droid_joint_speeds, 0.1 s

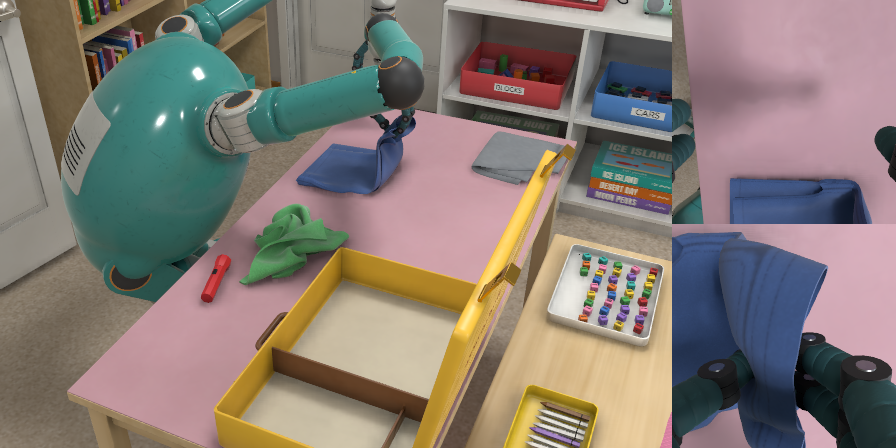R joints 142 77 -91 121 103 -91 123, 467 -200 116, 11 -15 -98, 62 -76 19, 1, tips 0 -23 143, 12 -4 144, -12 -4 144. L joints 139 47 -84 82 -71 93 15, 553 36 140, 0 0 -100, 64 -77 0, 109, tips 0 64 145, 12 -62 147, -12 -62 147. Torso joints 294. Base. Camera -351 -1572 978, 35 74 -58, 90 -44 -1

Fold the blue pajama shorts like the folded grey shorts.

[0.06, -0.12, 0.03, 0.12, -0.01, -0.05, 0.23, 1.00, 0.000, 0.000, 0.000, 0.000, 0.000, 0.000, 0.000, 0.000, 0.000, 0.00, 0.00, 0.00, 0.00, 0.00, 0.00, 0.00, 0.13, 0.000, 0.000, 0.000, 0.000, 0.000, 0.000, 0.000, 0.000, 0.000, 0.000, 0.000, 0.000, 0.00]
